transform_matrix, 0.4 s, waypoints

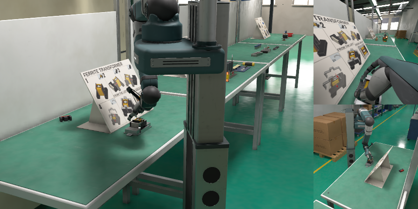R 151 -349 72, 55 -38 -74, -52 -85 5, 35, tips 15 13 124, 15 80 126, 6 45 63. Base. Camera 199 1345 608, -9 -96 -28, -100 9 0
matrix: 0.654 -0.518 0.551 0.151 -0.357 -0.854 -0.379 -0.349 0.667 0.051 -0.743 0.072; gripper: 0.035; thumb: 0.015 0.013 0.124; index: 0.015 0.080 0.126; middle: 0.006 0.045 0.063
base: 0.000 0.000 0.000

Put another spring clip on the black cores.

matrix: 0.654 -0.518 0.551 0.152 -0.351 -0.853 -0.386 -0.348 0.670 0.059 -0.740 0.065; gripper: 0.019; thumb: 0.016 0.032 0.121; index: 0.017 0.061 0.123
